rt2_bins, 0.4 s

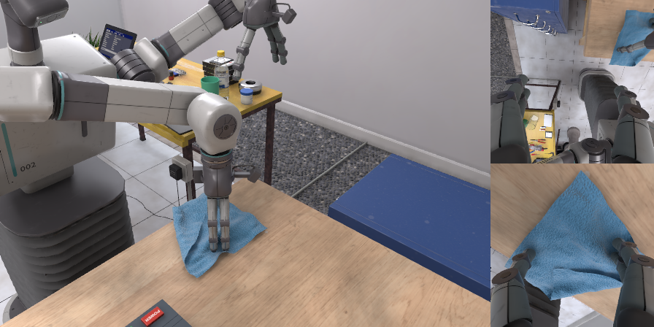R 584 124 16, 0 1 -100, 70 -71 0, 118, tips 0 -66 147, 12 68 147, -12 69 147. L 483 362 265, 0 0 -100, 0 -100 0, 126, tips 0 75 145, 12 -74 147, -12 -74 147. Camera 1038 -310 563, -56 63 -54, 75 67 1

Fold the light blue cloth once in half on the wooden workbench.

0 109 118 128 128 128 70 16 128 128 128 128 128 128 128 128 128 128 128 128 128 128 128 0 128 128 128 128 128 128 128 128 128
